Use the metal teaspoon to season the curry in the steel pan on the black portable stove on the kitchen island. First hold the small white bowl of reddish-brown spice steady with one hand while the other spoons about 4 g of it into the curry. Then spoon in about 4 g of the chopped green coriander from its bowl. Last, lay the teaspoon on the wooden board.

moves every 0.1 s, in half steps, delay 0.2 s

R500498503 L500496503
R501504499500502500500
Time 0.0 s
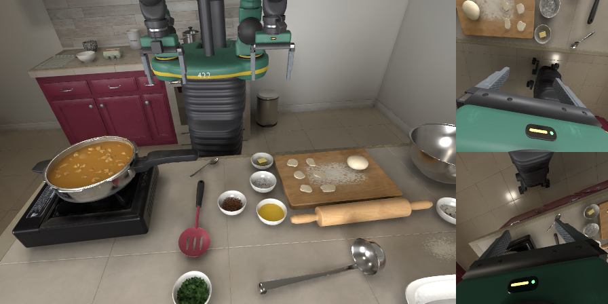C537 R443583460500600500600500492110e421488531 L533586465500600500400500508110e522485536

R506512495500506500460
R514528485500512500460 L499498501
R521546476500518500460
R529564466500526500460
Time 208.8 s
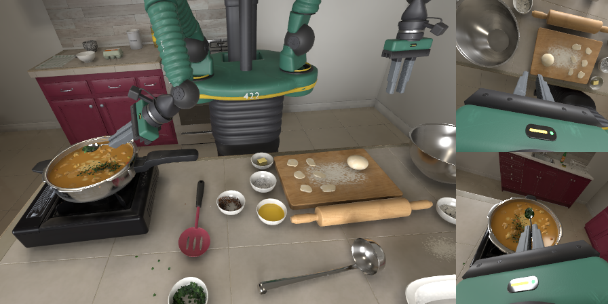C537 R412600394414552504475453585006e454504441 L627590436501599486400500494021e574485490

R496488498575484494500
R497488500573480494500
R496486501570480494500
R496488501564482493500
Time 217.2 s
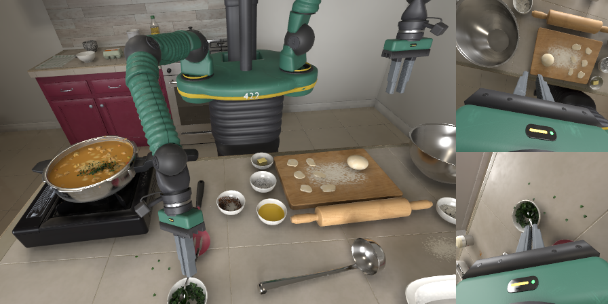C537 R471645322509586449422538550006e441546420 L627590436501599486400500494021e574485490

R500506508482484546500e611474494
R502502511482486546500
R504500510479490543500
R504496507474494534500
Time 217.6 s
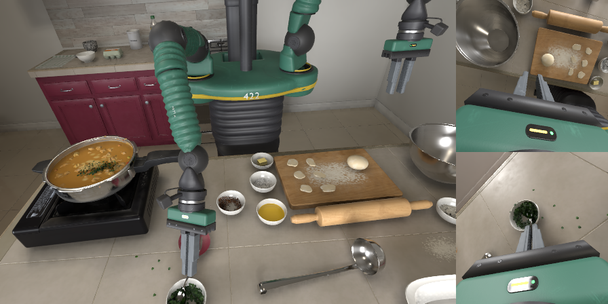C537 R470648324490579439408516536006e460538419 L627590436501599486400500494021e574485490

R504492504472498525500
R508486503472500517500
R510482505473500511500
R511480506473500509500
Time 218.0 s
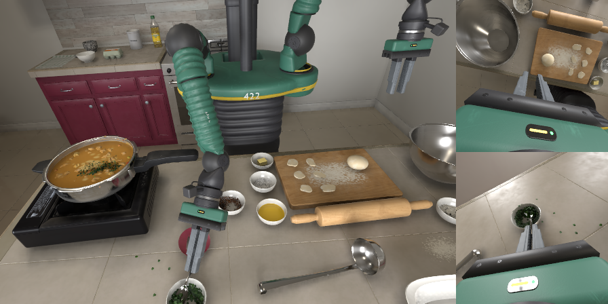C537 R472647325476562425405500531006e470540418 L627590436501599486400500494021e574485490

R510482505474500507500
R506486503481500506500
R501488501e499508499
R497492503497500500500
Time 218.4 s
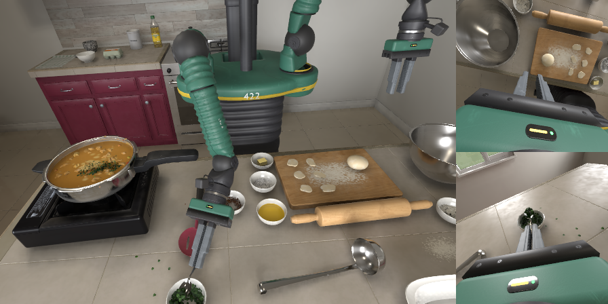C537 R474644325473545415405500531006e473544418 L627590436501599486400500494021e574485490

R497494503
hold
hold
hold
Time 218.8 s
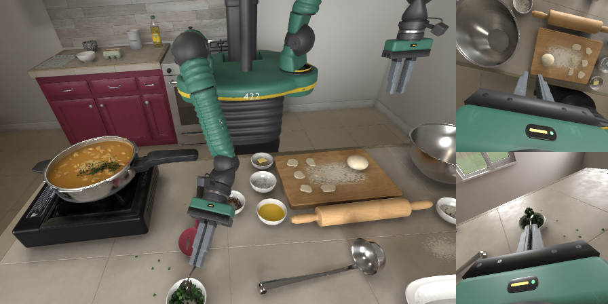C537 R475643326472543414405500531006e473545417 L627590436501599486400500494021e574485490

R494488508500502500500
R488476516500506500500
R480460529500512500500
R475446538500518500500
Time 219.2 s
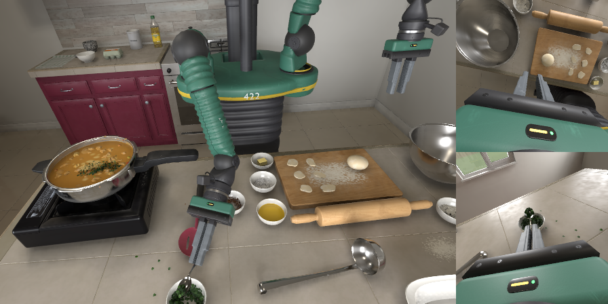C537 R474641327471543414405500532006e473544418 L627590436501599486400500494021e574485490

R471432545499522501500
R466424552499526501500
R463420555501528501500
R460418555501528501500e494436532
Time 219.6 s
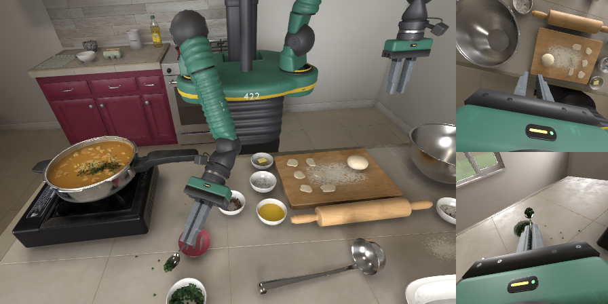C537 R469629335460543419410501544006e473534421 L627590436501599486400500494021e574485490

R459420553500528500500
R458422552500528500500
R458428554500528500500
R455438557500528500500
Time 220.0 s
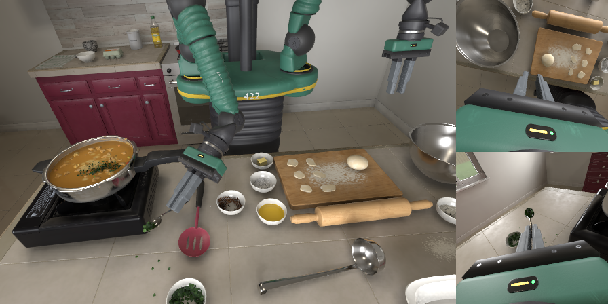C537 R461613346445543428421500561006e473519428 L627590436501599486400500494021e574485490

R450454561500528503500
R446468565501528501500
R440484568500528500500
R437494570500528500500e484488509
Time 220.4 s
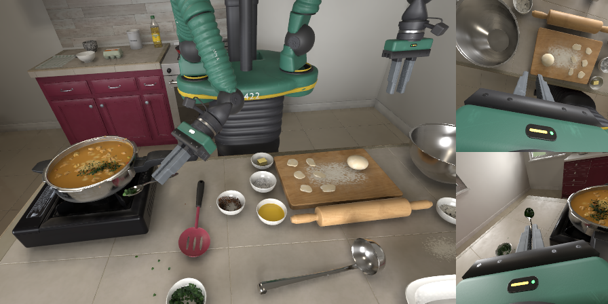C537 R452601358432543440434500575006e472509436 L627590436501599486400500494021e574485490

R434498573500528500500
R434500573500528500500
R433500572501528501500
R433498572501526501500
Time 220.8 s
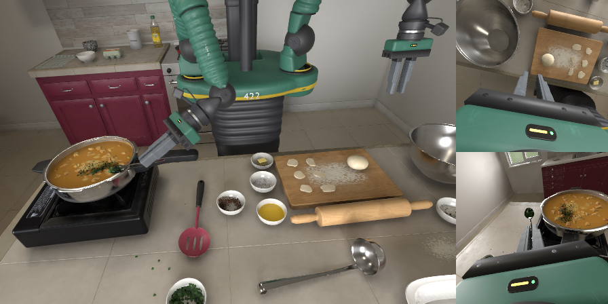C537 R439600373422543455450500587006e469505439 L627590436501599486400500494021e574485490

R436498569503526500500
R440498565508524500500
R449498554521520500500
R461494540536514498500
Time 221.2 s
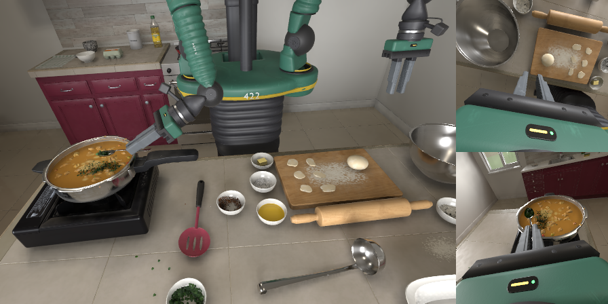C537 R425600388415543471467498594006e466503442 L627590436501599486400500494021e574485490

R478492523553508496500e476502497
R489490512567504496500e477514483
R494490503574500495500e482526471
R496490498578496494500e486536464
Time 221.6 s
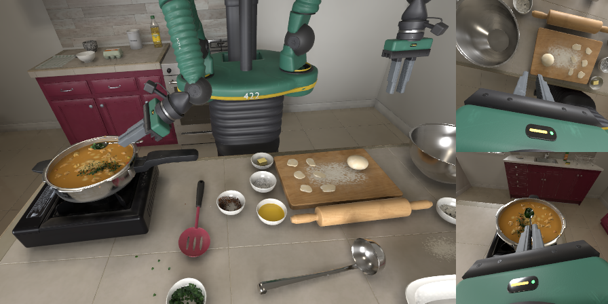C537 R418600395414550494476469592006e461502443 L627590436501599486400500494021e574485490

R496488498578490494500e489540461
R497488500577486493500e492542464
R496488501577482493500e496542466
R496486501575480494500e499540469
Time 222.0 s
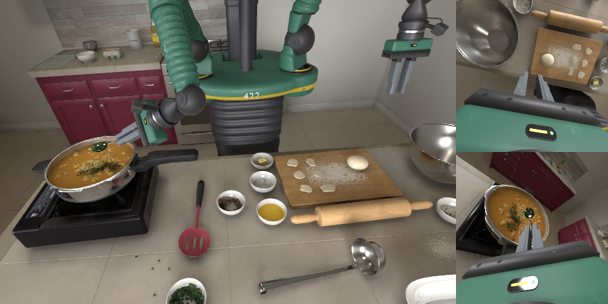C537 R418598395416550520470425559006e458508436 L627590436501599486400500494021e574485490

R496486498567480494500
R496490498557482494500
R496492498541486498500
R497494500526492498500
